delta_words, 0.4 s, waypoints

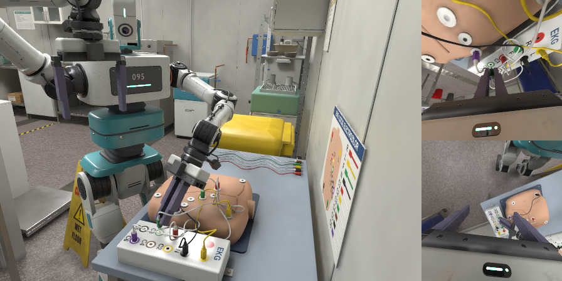R -282 165 663, 0 100 0, 74 0 68, 128. L -114 445 608, -42 82 -39, 68 0 -73, 14. Base. Camera 538, 1 34 94, 100 -3 0

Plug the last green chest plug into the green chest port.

R right 0 L down 16 away 1 tipaway 0 close 14 B500500500
